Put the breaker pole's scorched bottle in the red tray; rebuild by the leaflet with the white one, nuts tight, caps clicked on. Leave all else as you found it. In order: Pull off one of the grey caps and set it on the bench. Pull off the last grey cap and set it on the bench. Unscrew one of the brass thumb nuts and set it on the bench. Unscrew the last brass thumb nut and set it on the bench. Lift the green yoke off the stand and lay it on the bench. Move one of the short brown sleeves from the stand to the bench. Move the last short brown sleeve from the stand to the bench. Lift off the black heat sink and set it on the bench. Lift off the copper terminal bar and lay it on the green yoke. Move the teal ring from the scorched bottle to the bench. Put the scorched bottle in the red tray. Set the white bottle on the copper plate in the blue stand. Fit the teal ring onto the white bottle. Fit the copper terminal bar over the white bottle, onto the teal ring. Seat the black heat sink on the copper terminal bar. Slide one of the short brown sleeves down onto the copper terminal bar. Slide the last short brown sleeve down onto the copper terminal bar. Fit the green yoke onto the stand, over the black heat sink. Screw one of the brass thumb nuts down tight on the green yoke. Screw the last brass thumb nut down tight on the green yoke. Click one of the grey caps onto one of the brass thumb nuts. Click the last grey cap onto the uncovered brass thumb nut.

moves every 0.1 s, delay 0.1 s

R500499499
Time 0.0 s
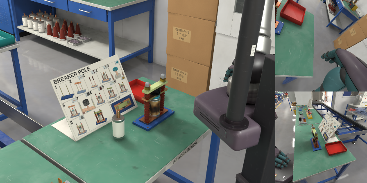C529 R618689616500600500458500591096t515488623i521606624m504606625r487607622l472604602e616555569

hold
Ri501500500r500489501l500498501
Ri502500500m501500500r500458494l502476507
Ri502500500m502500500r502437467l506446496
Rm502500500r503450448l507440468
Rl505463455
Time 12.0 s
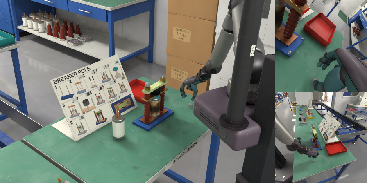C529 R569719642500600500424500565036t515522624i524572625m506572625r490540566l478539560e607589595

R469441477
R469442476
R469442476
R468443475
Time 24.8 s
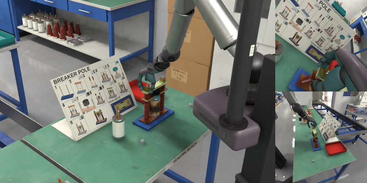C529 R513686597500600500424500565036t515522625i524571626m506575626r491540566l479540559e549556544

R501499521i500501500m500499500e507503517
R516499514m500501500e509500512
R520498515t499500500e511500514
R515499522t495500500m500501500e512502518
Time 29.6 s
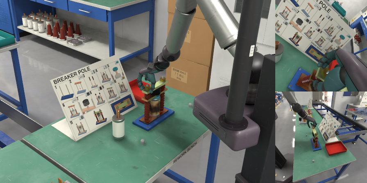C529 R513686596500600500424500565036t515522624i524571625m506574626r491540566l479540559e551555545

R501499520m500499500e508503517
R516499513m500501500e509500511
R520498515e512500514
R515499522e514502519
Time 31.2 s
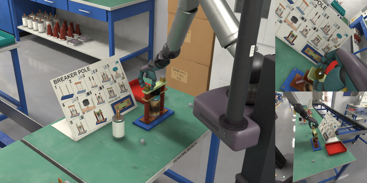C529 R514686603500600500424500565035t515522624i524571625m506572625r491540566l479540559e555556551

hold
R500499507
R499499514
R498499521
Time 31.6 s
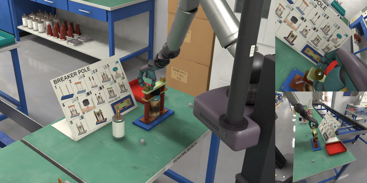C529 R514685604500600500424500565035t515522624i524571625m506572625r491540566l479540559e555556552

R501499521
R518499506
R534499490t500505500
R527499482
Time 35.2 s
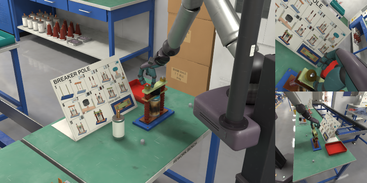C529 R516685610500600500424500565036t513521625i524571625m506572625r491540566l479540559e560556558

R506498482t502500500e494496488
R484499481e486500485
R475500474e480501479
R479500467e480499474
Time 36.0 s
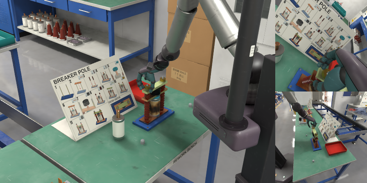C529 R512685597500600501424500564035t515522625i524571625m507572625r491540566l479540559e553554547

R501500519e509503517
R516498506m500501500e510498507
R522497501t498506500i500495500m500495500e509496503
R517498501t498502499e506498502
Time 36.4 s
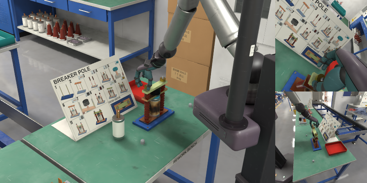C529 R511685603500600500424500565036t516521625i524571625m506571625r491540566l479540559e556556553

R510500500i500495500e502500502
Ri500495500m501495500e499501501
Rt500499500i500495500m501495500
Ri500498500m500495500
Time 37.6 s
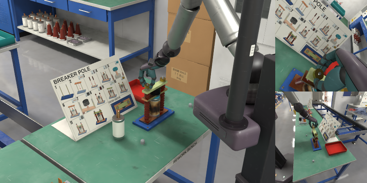C529 R514684604500600500424500565022t515526624i524563625m507563625r491540561l479540555e558554553

Ri498492498r499500497l500500498
R502495499
R502487499r500501498l500501498
R502472498
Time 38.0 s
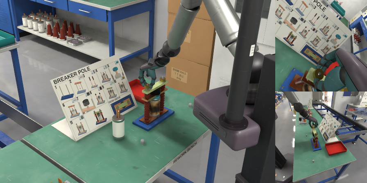C529 R514683604500600500424500565022t516526624i524563625m506563625r490540558l479540553e559553553

R502455496499500501500
R503458490i499491497r500501499l500501499
R504479482500500500500
R504505474
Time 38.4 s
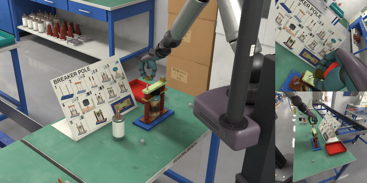C529 R515671601499600500424500565022t515526624i524562625m506563625r490541557l478542551e572546550

R503525468r500502499
R504539464
R506548462
R507556462
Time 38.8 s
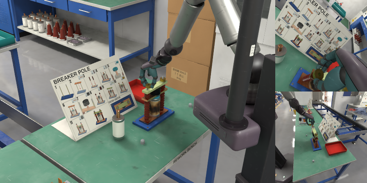C529 R515680592500600499424501564021t515526624i524562625m506563625r490543556l478542551e560548544

R507559464
R507562466
R506564468
R506566470
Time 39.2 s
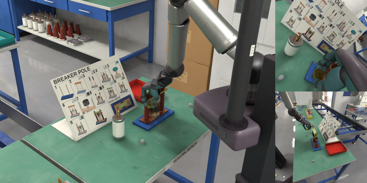C529 R517700580500600499424500565021t515526624i524562625m506563625r490543556l478542551e540562539

R505566471
R505566474e459573489
R505562478
R504551485
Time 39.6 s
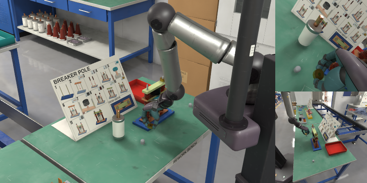C529 R518721571500600500424501565022t515526624i524562625m506563625r490543556l478542551e524584537

R503536492t500510498i499495499m500495498
R502521497t500502500i500499500m500499500
R501511498t500499500i500501500m500502500
Rt500497500i500503500m500504500
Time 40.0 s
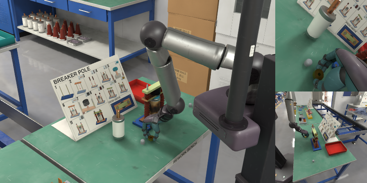C529 R519733568500600500424500565023t515525624i524563626m506563625r490543556l478542551e518599535

Rt500494500i500509500m500509500r500500501l500500501
Rt500491500i500512500m500511500r500498504l501498503
Rt500496500m500508500r500499503l500499503
Ri500504500r500498506l500498505
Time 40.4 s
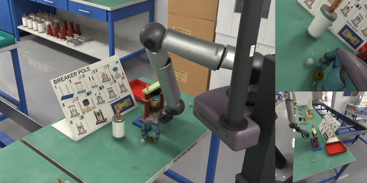C529 R518734568500600500424500565041t515518624i524573626m506574625r490542558l478541553e517600535

R501499500l500499503
R501494500r500500504
R501486501t500503500i499497500m500497500r500500504l501500503
R503471505t500504500m500498500
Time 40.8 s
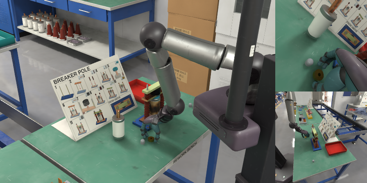C529 R518733568500600500424500565041t515519624i524575626m506575625r490541564l478539557e518599535

R504455511t500501500
R506443517t500504500i500497500m500498500e525442505
R508437522t500500501i500499500m500499500
R509435525t500504499i500497499m500497499r500500499
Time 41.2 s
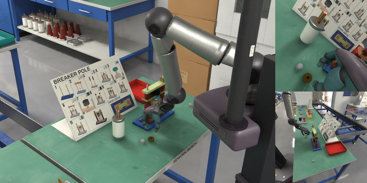C529 R519719572500600500424500565035t515522624i523571626m506573625r490540566l479539559e522587537

R509435528t500499500i500501500m500499500r499500500
R510437532
R511439536t500498500
R512444541
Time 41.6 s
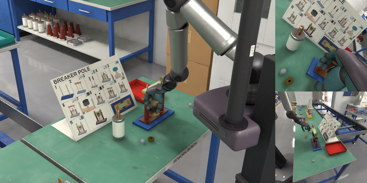C529 R522696583500600500424500565035t515522624i523572626m506571625r490540566l479539559e541561541

R513448546e560460518
R514454552e559470522
R516459557e558478526
R517465560e557486530
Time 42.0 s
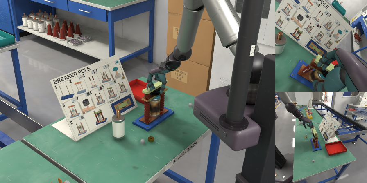C529 R525683596500600499424500565036t515521624i523572626m506571625r490540566l479539559e556552545

R518468562e550493530
R518475563e535500527
R518483562
R515505548
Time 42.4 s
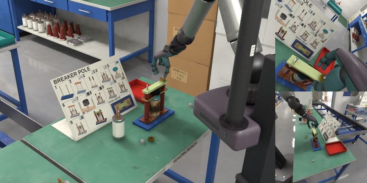C529 R531673616500600500424500565036t515521624i523572626m506571625r490540566l479539559e573548555

R510530529
R505542512
R502539503
R502525501
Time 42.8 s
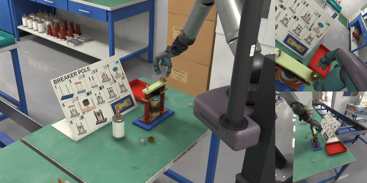C529 R534681626500600499424501565036t515521624i523572626m506571625r490540566l479539559e573555565

R501513499
hold
hold
hold
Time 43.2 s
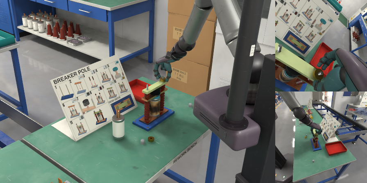C529 R534686627500600500424500565036t515521624i523572626m506571625r490540566l479539559e572559569

R501499506
R500500513
R498500519
R500500520
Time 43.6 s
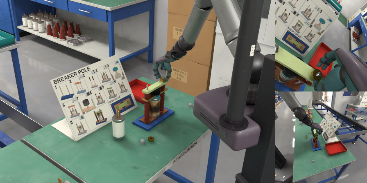C529 R534686629500600500424500565037t515520624i523572626m506571625r490540566l479539559e572559570

R518499505t500503500
R534498489t500506500
R527499482
R506499483t500501500
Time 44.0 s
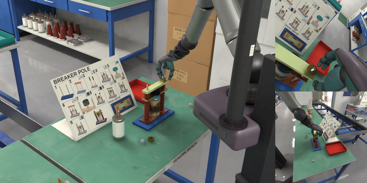C529 R539686630500600500424500565035t515522624i523572626m506571625r490540566l479539559e574560571

R484500481
R475500474t500499500
R478500466
R486500469500499500500i501495499
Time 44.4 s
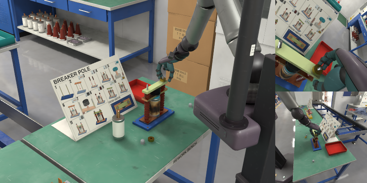C529 R536686625500600500424500565037t515522624i523576626m506573626r490540566l479539559e574558569

R482501492m501496499
R476501518m501493498
R484500526m500495499
R501499520m500499500
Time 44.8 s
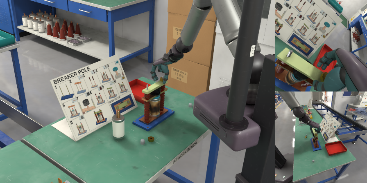C529 R529686623500600500423500564035t515522624i524571625m507572625r490540566l479539559e571558567

R516498514i500501500
R519498515t498500500m500501500
R514499521
R510499523t493503499
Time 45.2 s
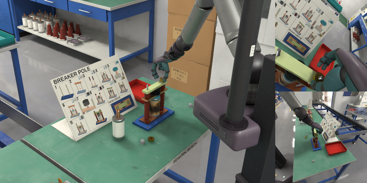C529 R532686628500600500424500564039t520518625i524572625m506571625r490540566l479539559e575559571

R521500508t493506499
R534499490t496508499
R527499481t500503500
R506498482t502500500
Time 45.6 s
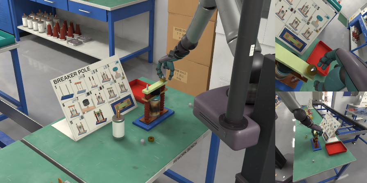C529 R539686630500600500424500565034t512523624i524572625m506572625r490540566l479539559e578560573

R484499481
R475500474t502499500
R478500466i501497500
R487500469i501494500
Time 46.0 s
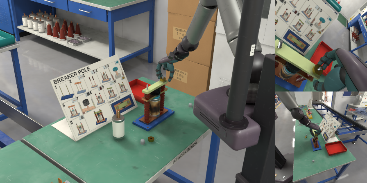C529 R536686625500600500424500565038t515522624i523575625m506574625r490540566l479539559e577558570

R482501492i500497500
R476501518i500499500m500493499
R484500526i500501500m500495499
R501499521m500499500
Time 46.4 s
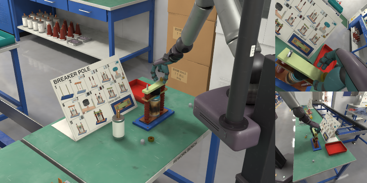C529 R529686623500600500423500564034t515522624i524571625m506572625r490540566l479539559e574558569

R516498515
R519498515m500501500
R514498521t495500500e508506509
R510499522t493503500e504507508
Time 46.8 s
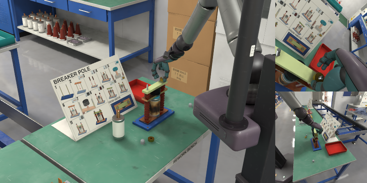C529 R532686628500600500424500564039t520518625i524572625m506571625r490540566l479539559e579559573

R521499508t493506499
R534499490t496508499
R527498481t500503500
R506498482t502500500
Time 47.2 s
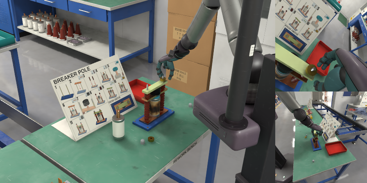C529 R539686630500600500424500565034t512523624i524572625m506572625r490540566l479539559e583560574

R484500481
R474501474
R478501466
R487500469i501495499
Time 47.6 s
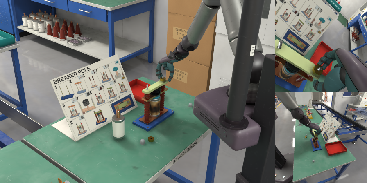C529 R536686625500600500424500565037t514522624i524575626m506573625r490540566l479539559e582558572

R482500492
R476500518m500493499
R484500526i500501500m500495499
R501499521m500499500
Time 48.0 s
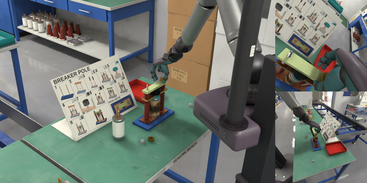C529 R529686623500600500423500564034t514522624i524571625m506572625r490540566l479539559e577558570

R516498515m500501500e519504510
R520498516e514503508
R514499522e505506507
R510500522t494503499
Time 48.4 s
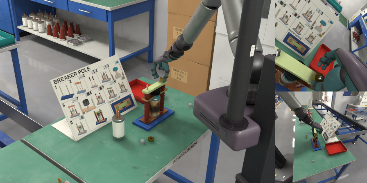C529 R532686628500600500424500564039t520518625i524572625m506572625r490540566l479539559e584560575

R521500507t494506499
R533499489t496507499
R527498481t500503500
R506498483t502500500
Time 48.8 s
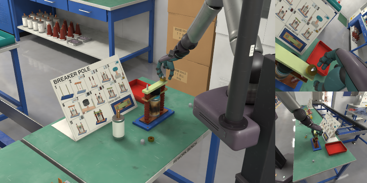C529 R539686631500600500424500565035t513522624i524572625m506572625r490540566l479539559e587560576

R484500480
R474501474
R478500466i501497500
R487500469i500494500
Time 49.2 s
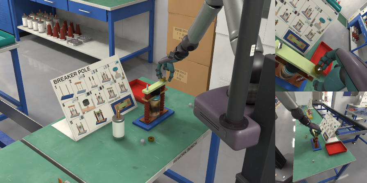C529 R536686625500600500424500565038t515522624i524575625m506574625r490540566l479539559e585558573

R482500492i500497500
R476501518i499500500m500493499
R484500526i500501500
R502499521m500499500
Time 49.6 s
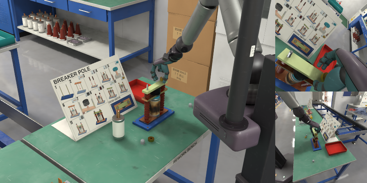C529 R528686624500600500423500564034t515522624i523571625m506571625r490540566l479539559e582560573

R516498514m500501500e537508517
R519499515e553515522
R514499521t496500500e567528530
R510499523t494502500
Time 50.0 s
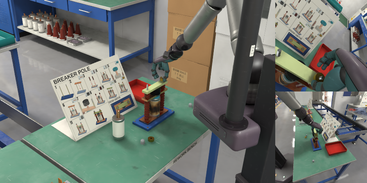C529 R532686628500600500424500564039t520518624i524572625m506572625r490540566l479539559e591561577

R522498509t493505500
R534498491t495508500
R526498481t499504500e481474479
R505497484t502500500e467480483
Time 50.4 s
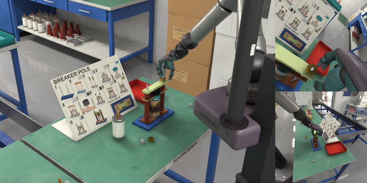C529 R541686630500600500423500564034t512523625i524572625m506572625r490540566l479539559e603563579

R484499489e464491490
R476500491t502499500
R480500492
R489499494i501498500
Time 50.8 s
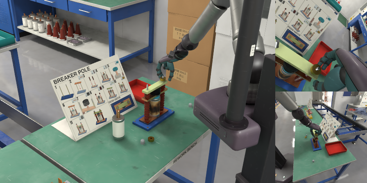C529 R535685627500600500424500564035t515522625i524572625m506572625r490540566l479539559e592560576

Ri500499500
hold
hold
hold
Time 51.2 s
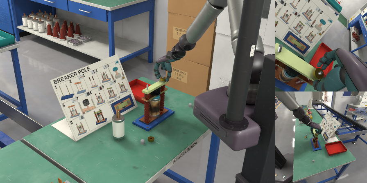C529 R534685626500600500424500564035t515522625i524572625m506572625r490540566l479539559e591560576

hold
R499500506
R498501513
R497501520
R501499520
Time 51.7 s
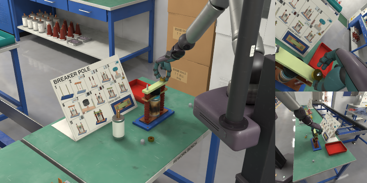C529 R533686629500600500423500564036t515521625i524572625m506572625r490540566l479539559e594562578

R518498507
R533498490t500505499
R526498482
R504498482t500501500
